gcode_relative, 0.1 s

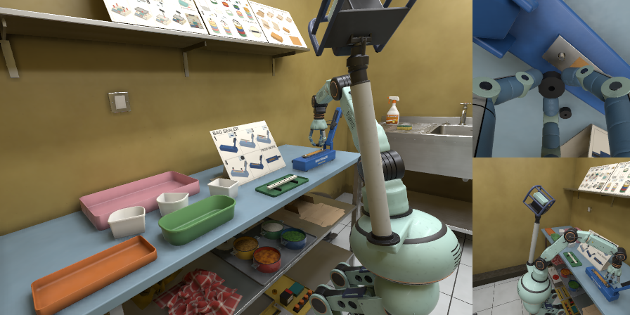R 401 -362 108, 0 0 -100, -9 100 0, 23, tips 0 -19 146, 18 10 146, -17 9 147. Base. Camera -305 971 435, 71 -66 -25, -69 -72 -7

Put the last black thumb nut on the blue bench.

G91 G1 X14.5 Y1.8 Z-9.4 A0.0 B0.1 C-8.9 S8.1
M100 (index) -1.3 -0.5 0.0
